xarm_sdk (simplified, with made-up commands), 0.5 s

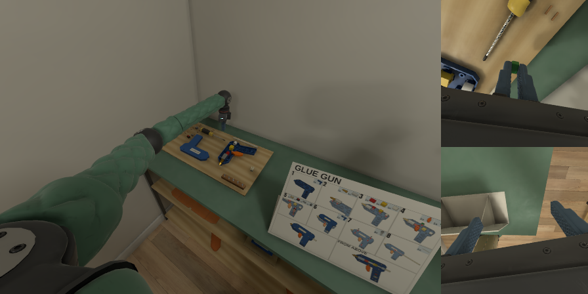R 644 -560 1168, 0 0 -100, 0 -100 0, 110. L 1001 317 872, 0 0 -100, 99 14 0, 11. Base. Head 20 40. Camera 144 25 1480, 71 26 -65, 34 -94 -1
right.set_servo_cartesian([644.5, -560.4, 1167.7, -179.9, 0.1, 0.0])
right.set_gripper_position(850)
left.set_servo_cartesian([1000.6, 317.3, 871.9, 180.0, -0.2, 98.0])
left.set_gripper_position(87)
base.move(0.0, 0.0, 0.0)
head.move(19.9, 40.1)

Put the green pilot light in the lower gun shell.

right.set_servo_cartesian([644.6, -560.1, 1167.6, -180.0, 0.1, 0.0])
left.set_servo_cartesian([974.3, 305.4, 881.3, 180.1, 0.3, 77.7])
left.set_gripper_position(66)
